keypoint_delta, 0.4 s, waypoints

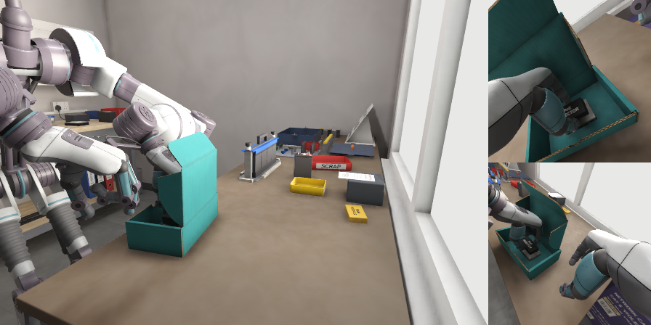R -250 210 466, -4 97 25, 98 0 17, 31, tips 21 23 154, 22 93 155, 8 54 93. L -177 306 665, -1 100 1, -96 -1 27, 21, tips 21 -29 153, 23 -85 154, 9 -56 78. Base. Camera 364, 0 26 97, 100 0 0

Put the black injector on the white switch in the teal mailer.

R500500500495500499504500501t500499500i500500500m500500500 L499509501497500500505500497t500501500i500499500m500500500 B500500500
